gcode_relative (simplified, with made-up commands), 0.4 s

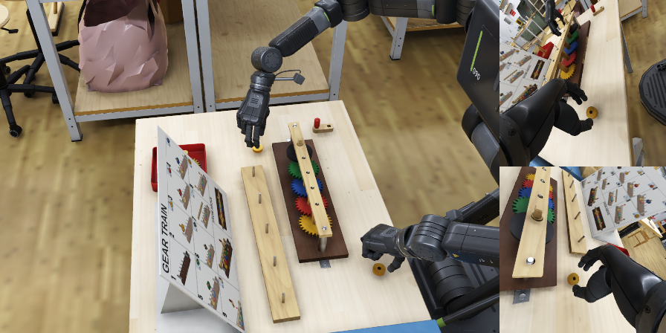R 582 -197 51, 0 0 -100, 50 87 0, 39, tips 15 20 124, 24 74 125, 7 74 125, -10 40 66, -22 39 60. L 359 261 50, 0 0 -100, -50 86 0, 38, tips 15 -20 124, 24 -73 125, 7 -73 125, -10 -41 66, -22 -39 59. Base. Camera 739 968 1084, -8 -71 -70, -99 13 -2

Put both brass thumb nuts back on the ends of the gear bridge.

T1 G91 G1 X0.9 Y-0.1 Z-16.8 A0.0 B0.0 C0.0 S38.8
T2 G91 G1 X1.5 Y0.4 Z-26.1 A0.4 B0.2 C0.0 S38.4
